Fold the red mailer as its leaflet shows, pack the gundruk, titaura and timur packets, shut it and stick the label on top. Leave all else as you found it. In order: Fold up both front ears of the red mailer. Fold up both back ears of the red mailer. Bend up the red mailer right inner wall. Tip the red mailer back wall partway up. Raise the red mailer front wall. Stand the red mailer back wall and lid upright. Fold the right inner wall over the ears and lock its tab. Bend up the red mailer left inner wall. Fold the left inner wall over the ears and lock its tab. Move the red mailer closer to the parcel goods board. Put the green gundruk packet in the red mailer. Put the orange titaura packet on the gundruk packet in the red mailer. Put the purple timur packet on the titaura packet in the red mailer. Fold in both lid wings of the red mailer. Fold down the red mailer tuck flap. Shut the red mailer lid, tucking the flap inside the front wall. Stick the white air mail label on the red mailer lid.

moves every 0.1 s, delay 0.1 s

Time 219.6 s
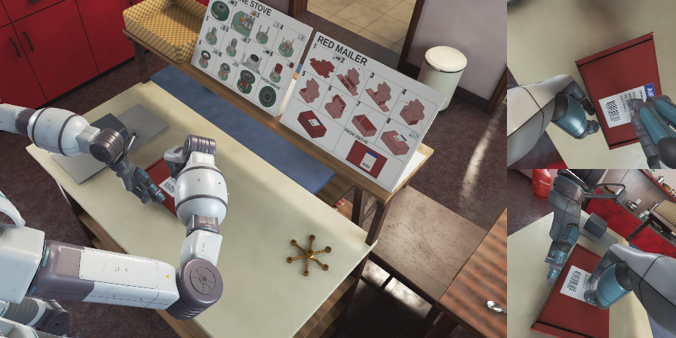C550 R432806494500600500435500576007t521539653i523578655m509554593e458750366 L414813476577547456541412477005t522460654i524424655m508446593e274751520

R517505517t500499500 L482472505503505502500t500507500i499492500
R511505517 L473466517504509504500t500510500i499490500
R499505514 L469469528505513506500t500509500i499491500e481463520
R495497509 L468473535505515506500i499494500e480461520
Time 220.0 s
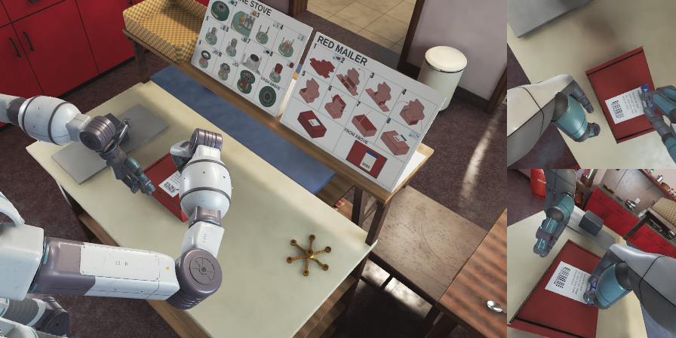C550 R435806501500600499435500576009t522537653i523578655m509554593e457749372 L401799484566555449542416464021t521471654i523413655m508445593e267740526

R496486503501500501500t499500500i498506501 L468474537505516506500e480463516
R505473491502501501500t500496500i499506500 L467473536506516507500e480465513
R516464476t500492500i499506500 L467470536507515507500e481466511
R522470462500501500500t500491500i499506499 L467473534506515507500e482469508
